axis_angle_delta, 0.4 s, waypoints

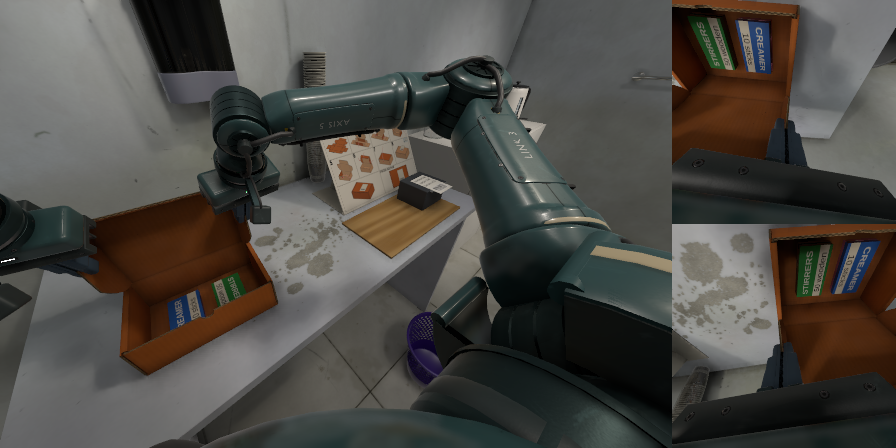R 495 -109 187, 48 7 -88, -16 99 -1, 2. L 497 123 186, 47 -6 -88, 16 99 1, 2. Base. Head -35 37. Camera 99 -50 436, 65 -46 -61, -58 -82 0

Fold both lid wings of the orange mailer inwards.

right position: -0.8 1.1 -1.5; rotation: 0.14 -0.54 -0.83 16.7; gripper: 0.0
left position: -0.8 -1.2 -1.3; rotation: -0.11 -0.54 0.83 17.3; gripper: 0.0
base: 0.0 0.0 0.0
